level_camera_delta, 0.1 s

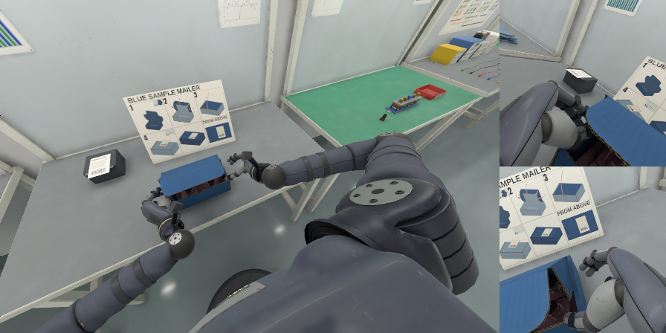R -79 511 396, -78 62 6, 10 4 99, 69, tips 15 5 124, 24 91 125, 7 88 125, -10 40 62, -22 39 56. L -302 512 297, -11 40 91, 97 23 2, 0, tips 16 -37 125, 25 -54 126, 5 -49 123, -11 -43 56, -22 -42 51. Base. Camera 1421, 0 78 63, 100 0 0

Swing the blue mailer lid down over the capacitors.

R507490519488486494527t500482499i500515500m500519500r500500501l501500502 L501503502498501500500t495488495i497509497m501500500r500500500l500500500 B500500500
